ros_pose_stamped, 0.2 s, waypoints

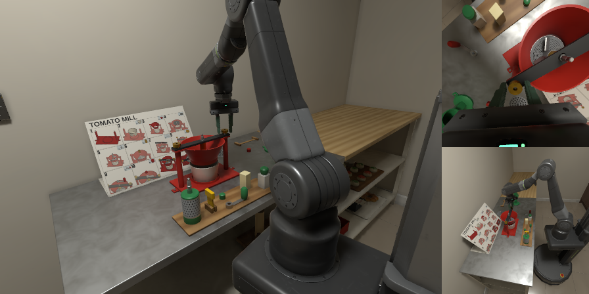R 529 -257 191, 0 0 -100, 60 80 0, 38. Base. Camera -106 421 475, 65 -67 -36, -73 -69 -4
pose: {position: {x: 0.5290, y: -0.2574, z: 0.1913}, orientation: {x: 0.315, y: 0.949, z: -0.001, w: 0.001}}
gripper: {position: 0.0382}
base: {forward: 0.0000, left: 0.0000, turn_left: 0.000}

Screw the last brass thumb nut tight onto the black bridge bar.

pose: {position: {x: 0.5290, y: -0.2574, z: 0.1912}, orientation: {x: 0.316, y: 0.949, z: -0.001, w: 0.002}}
gripper: {position: 0.0002}
